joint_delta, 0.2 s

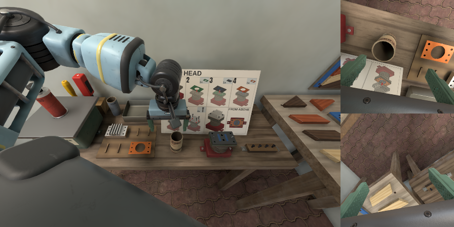R joints 125 80 -72 118 -76 111 -139, 387 -409 1056, 1 1 -100, 0 100 1, 110. L joints 138 37 -111 118 -81 75 -79, 437 149 927, 2 0 -100, -42 91 -1, 110. Torso joints 392. Base. Head 24 47. Camera 192 32 1296, 62 28 -73, 41 -91 0

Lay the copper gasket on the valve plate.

R499500499501499499500500 L514590467569478495484500 T501
